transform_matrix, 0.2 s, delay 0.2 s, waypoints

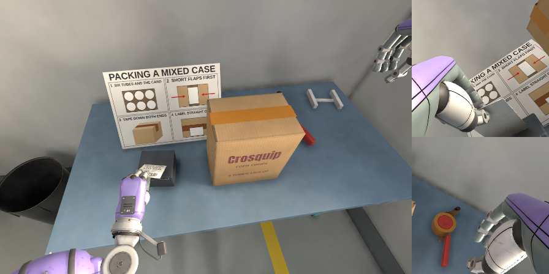R 522 -368 418, 0 0 -100, 100 4 0, 24, tips 15 28 125, 21 66 125, 5 66 125, -12 67 122. L 374 187 151, 79 7 -60, -60 -5 -80, 0, tips 15 -41 124, 17 -52 125, 6 -44 65, -10 -41 58. Base. Head 3 52. Camera 129 4 660, 62 3 -79, 5 -100 0
right matrix: -0.041 0.999 0.003 0.522 0.999 0.041 -0.004 -0.368 -0.004 0.003 -1.000 0.418; gripper: 0.024; thumb: 0.015 0.028 0.125; index: 0.021 0.066 0.125; middle: 0.005 0.066 0.125; ring: -0.012 0.067 0.122
left matrix: 0.085 -0.601 0.795 0.374 -0.996 -0.051 0.068 0.187 0.000 -0.797 -0.603 0.151; gripper: 0.000; thumb: 0.015 -0.041 0.124; index: 0.017 -0.052 0.125; middle: 0.006 -0.044 0.065; ring: -0.010 -0.041 0.058
base: 0.000 0.000 0.000
head: 0.054 0.907

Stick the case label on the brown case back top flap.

right matrix: -0.190 0.982 0.003 0.522 0.982 0.190 0.005 -0.307 0.004 0.004 -1.000 0.378; gripper: 0.023; middle: 0.004 0.067 0.125
left matrix: -0.131 -0.530 0.838 0.390 -0.990 0.025 -0.140 0.167 0.053 -0.848 -0.528 0.221; thumb: 0.016 -0.050 0.121; index: 0.018 -0.041 0.121; middle: 0.006 -0.045 0.063; ring: -0.010 -0.042 0.057
head: 0.057 0.907
